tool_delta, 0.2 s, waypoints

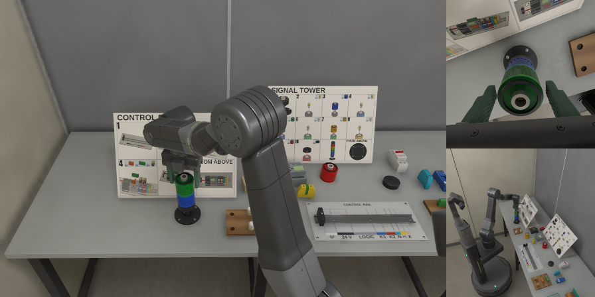R -117 758 750, 0 100 0, 97 0 -25, 70. Base. Camera 918, 0 64 77, 100 0 0

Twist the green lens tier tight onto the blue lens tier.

R500500498500500501502 B500500500
